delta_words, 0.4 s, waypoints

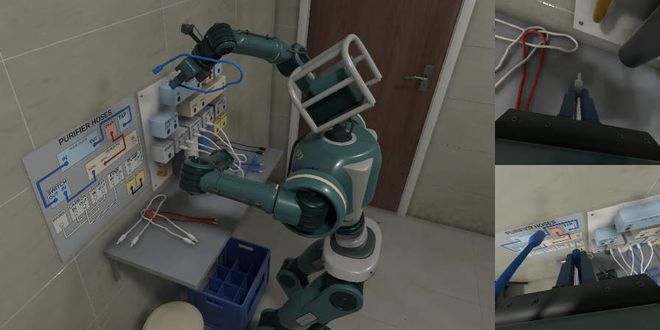R -200 393 1002, -67 68 30, 39 -2 92, 13. L -199 869 1119, -58 80 17, 28 0 96, 13. Base. Camera 1763, 1 56 83, 100 -1 0

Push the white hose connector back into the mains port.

R near 1 close 13 L right 17 up 74 near 62 cw 3 close 13
